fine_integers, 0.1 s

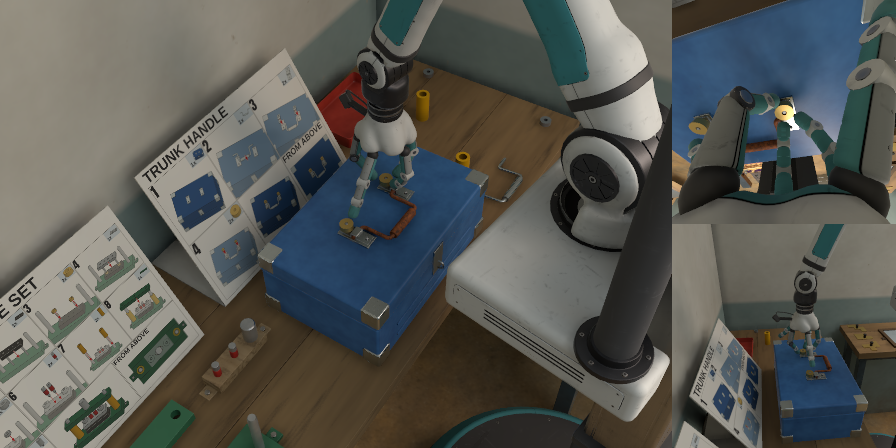R 473 -23 182, 0 0 -100, -86 -52 0, 28, tips 0 -23 147, 110 -36 132, 13 17 147, -13 18 146, -113 -37 129. Base. Camera -197 744 1213, 48 -45 -75, -73 -68 -5
47253,-2330,18213,-27345,15448,11,2817,0,-2252,14659,10974,-3559,13207,1292,1743,14668,-1338,1751,14620,-11310,-3682,12886,0,0,0

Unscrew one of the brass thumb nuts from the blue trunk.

47230,-2377,18089,-24513,19653,26,2867,0,-2224,14638,11319,-3668,12853,1305,1749,14665,-1319,1803,14613,-11270,-3670,12890,14,3,0
